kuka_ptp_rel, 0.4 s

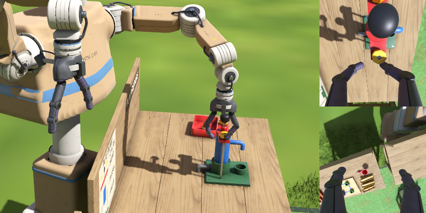R joints -16 146 23 89 -84 52 24, 343 -438 528, 3 0 -100, 0 100 0, 126, tips 0 -74 146, 0 74 147. L joints 97 22 -121 68 -65 16 -20, 475 274 201, 0 0 -100, 93 36 0, 37, tips 0 25 145, 0 -29 146. Torso joints 627. Base. Camera 999 -1351 1034, -39 83 -40, 90 44 3

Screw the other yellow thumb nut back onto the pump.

R: PTP_REL {A1 0.17, A2 -0.11, A3 0.00, A4 0.16, A5 -0.06, A6 -0.05, A7 0.01}
L: PTP_REL {A1 0.20, A2 1.44, A3 -1.00, A4 -1.71, A5 0.26, A6 1.09, A7 -2.94}
L: GRIP(43.3)
L: SET_thumb({thumb_x 0.0, thumb_y 2.1, thumb_z 0.6})
